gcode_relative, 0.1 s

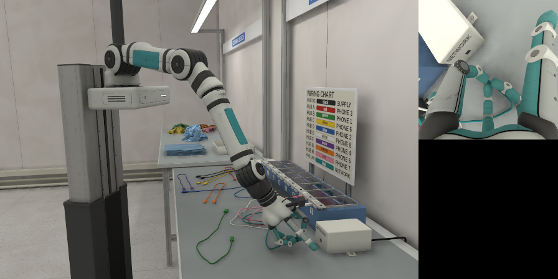R 733 -218 886, 54 14 -83, -81 -19 -56, 10, tips 0 -12 132, 108 -35 134, 8 9 133, -9 11 133, -110 -35 132. Base. Camera 767 -1270 1366, -27 95 -16, 96 27 -3

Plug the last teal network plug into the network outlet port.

G91 G1 X7.6 Y3.4 Z-3.9 A0.0 B0.0 C0.0 S8.5
